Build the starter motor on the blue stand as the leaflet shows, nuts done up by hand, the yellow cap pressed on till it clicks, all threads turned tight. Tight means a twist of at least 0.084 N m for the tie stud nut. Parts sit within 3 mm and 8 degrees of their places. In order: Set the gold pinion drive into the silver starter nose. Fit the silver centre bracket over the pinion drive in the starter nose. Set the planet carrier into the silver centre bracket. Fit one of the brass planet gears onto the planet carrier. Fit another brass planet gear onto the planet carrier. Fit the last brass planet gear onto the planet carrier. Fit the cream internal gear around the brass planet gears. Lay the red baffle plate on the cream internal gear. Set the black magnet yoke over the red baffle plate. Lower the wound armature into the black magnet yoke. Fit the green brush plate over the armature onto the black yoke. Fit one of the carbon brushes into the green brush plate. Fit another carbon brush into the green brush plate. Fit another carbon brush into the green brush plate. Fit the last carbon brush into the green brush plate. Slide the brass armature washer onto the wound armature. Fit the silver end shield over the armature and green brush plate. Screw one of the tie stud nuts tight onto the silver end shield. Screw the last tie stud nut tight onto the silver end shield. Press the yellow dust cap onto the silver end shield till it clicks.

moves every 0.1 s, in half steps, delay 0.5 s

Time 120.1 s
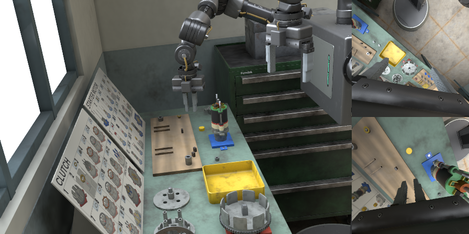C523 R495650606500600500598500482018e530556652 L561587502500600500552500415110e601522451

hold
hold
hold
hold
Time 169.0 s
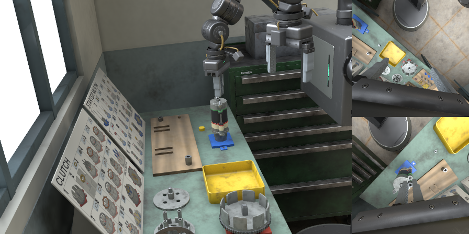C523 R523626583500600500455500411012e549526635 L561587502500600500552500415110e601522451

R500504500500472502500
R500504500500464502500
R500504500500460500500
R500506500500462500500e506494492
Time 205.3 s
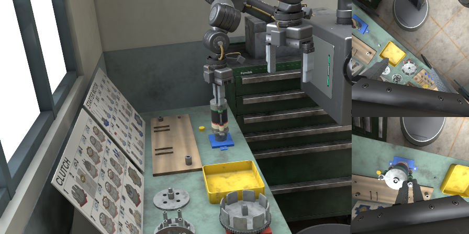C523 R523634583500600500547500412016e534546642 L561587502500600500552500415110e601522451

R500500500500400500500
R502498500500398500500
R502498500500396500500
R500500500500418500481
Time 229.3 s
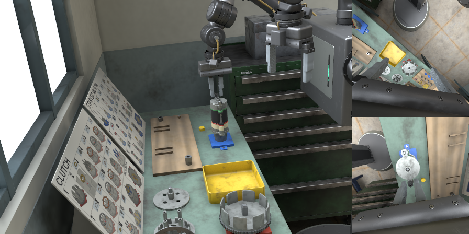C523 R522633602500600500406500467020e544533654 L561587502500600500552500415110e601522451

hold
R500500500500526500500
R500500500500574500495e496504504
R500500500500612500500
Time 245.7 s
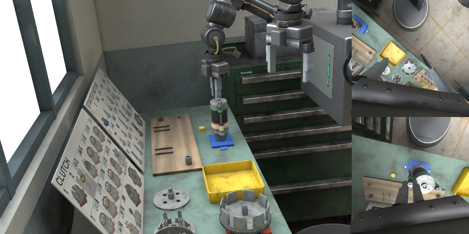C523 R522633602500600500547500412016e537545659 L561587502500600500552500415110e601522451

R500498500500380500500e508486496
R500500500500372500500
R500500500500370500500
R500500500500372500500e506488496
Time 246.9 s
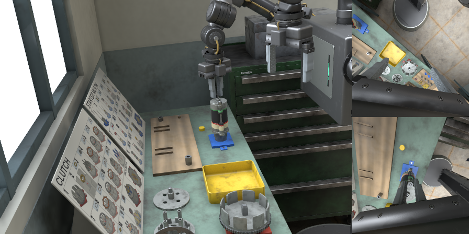C523 R522633602500600500573500568019e539541658 L561587502500600500552500415110e601522451

R500498500498372500500e508486496
R500500500498370500500
R500500502500372500500
R500500500500372502500
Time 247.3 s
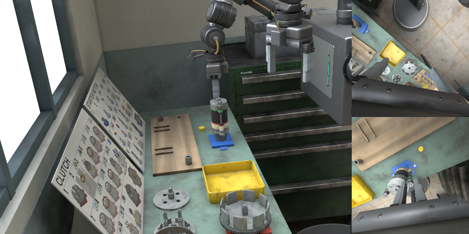C523 R522633602500600500495500600019e541538656 L561587502500600500552500415110e601522451

R500498500500372502500e512486493
R500500500500372500500
R500500500500372500500
R500500500500372500500e510486492
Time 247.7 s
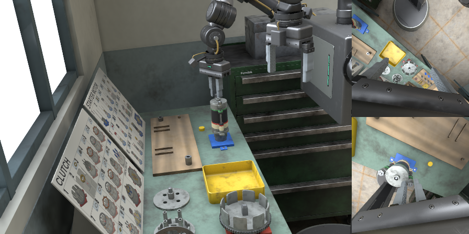C523 R522633602500600500420500560019e542536655 L561587502500600500552500415110e601522451

R500500500500372500500
R500500500500380500481
R500498500500420500500
R500498500500464500500
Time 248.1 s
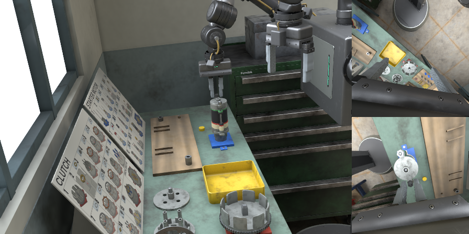C523 R522633602500600500402500478019e544534654 L561587502500600500552500415110e601522451

hold
R500500500
hold
R500500500500510500500
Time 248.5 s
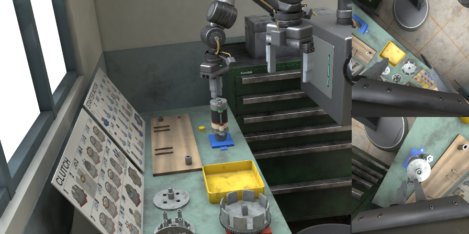C523 R522633602500600500445500417016e545532653 L561587502500600500552500415110e601522451

R500500500500550500500e500500502
R500500500500594500500
R500500500500620500500
R500500500500626500500e492510510
R500500500500628500500
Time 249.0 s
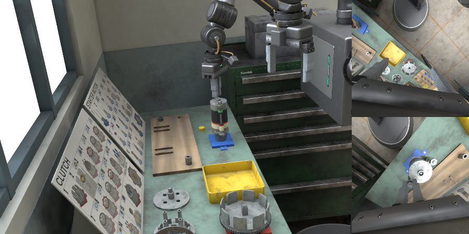C523 R522633602500600500447500415012e545532653 L561587502500600500552500415110e601522451

R500500500500628500500
R500500500500628500500e492512508
R500500500500628500500
R500500500500628500500e492510508
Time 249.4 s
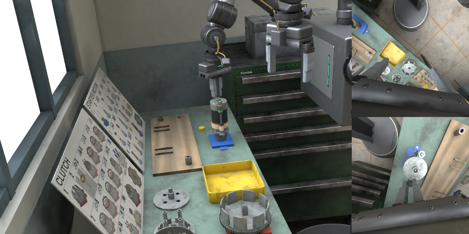C523 R522633602500600500408500462012e544534654 L561587502500600500552500415110e601522451

R500500500500628500500
R500500500500628500500e494508506
R500500500500628500500
R500500500500630500500
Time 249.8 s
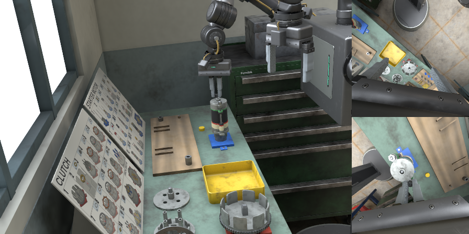C523 R522633602500600500411500546012e542536655 L561587502500600500552500415110e601522451

R500500500500630500500e492512506
R500500500500628500500
R500500500500628500500
R500500500500628500500e494510506
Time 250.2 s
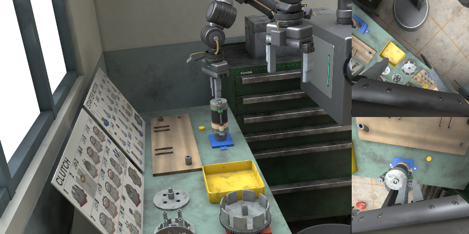C523 R522633602500600500468500595012e541538656 L561587502500600500552500415110e601522451

R500500500500628500500
R500500500500628500500
R500500500500630500500e494510504
R500500500500630500500
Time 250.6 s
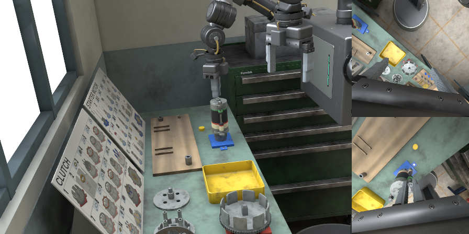C523 R522633602500600500561500579012e539541658 L561587502500600500552500415110e601522451

R500500500500628500500
R500500500500628500500e494510504
R500500500500622500500
R500500500500582500500
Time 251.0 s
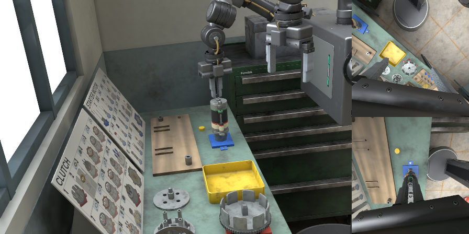C523 R522633602500600500600500504012e538543659 L561587502500600500552500415110e601522451

hold
R500500500498508500500
hold
hold
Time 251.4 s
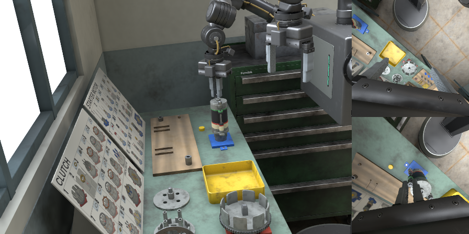C523 R522633602500600500568500427012e537545659 L561587502500600500552500415110e601522451

R500500500500502500510
R500500500500502500506
hold
hold
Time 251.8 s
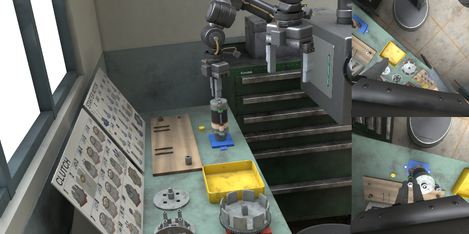C523 R522633602500600500548500412013e536546660 L561587502500600500552500415110e601522451

R500500500500480500500
R500500500500442500500e506492498
R500500500500412500500
R502498500500398500500
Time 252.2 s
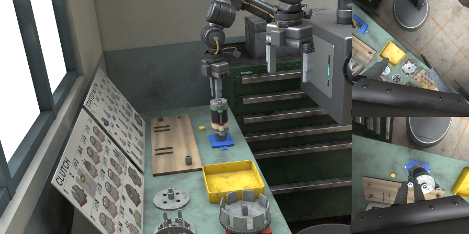C523 R522634602500600500547500412019e536546660 L561587502500600500552500415110e601522451

R502500500500398500500
R500500500500398500500e506488496
R500500500500418500481
R500500500500454500500
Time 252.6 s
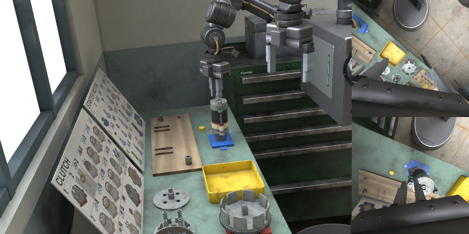C523 R522634602500600500573500432019e537545659 L561587502500600500552500415110e601522451

hold
hold
hold
hold
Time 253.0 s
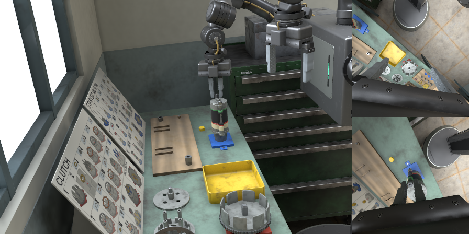C523 R522633602500600500600500491019e538543659 L561587502500600500552500415110e601522451

R500500500500518500500
R500500500500548500500
R500500500500572500500
R500500500500582500500e498504502
R500500500500566500500
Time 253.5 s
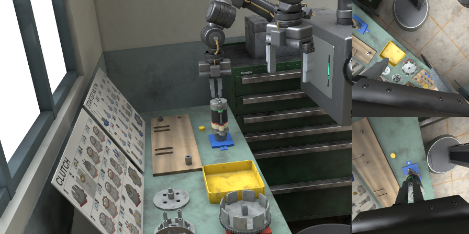C523 R522634602500600500600500497013e538543659 L561587502500600500552500415110e601522451

R500500500500536500500
R500500500500512500500
hold
hold
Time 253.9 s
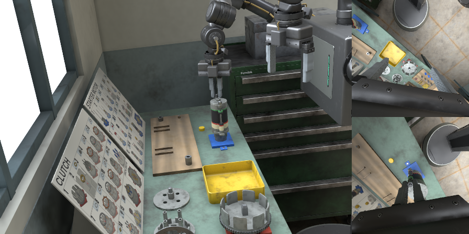C523 R522634602500600500591500458014e537544659 L561587502500600500552500415110e601522451

R502500500500500500510
R502500500500500500508
hold
hold
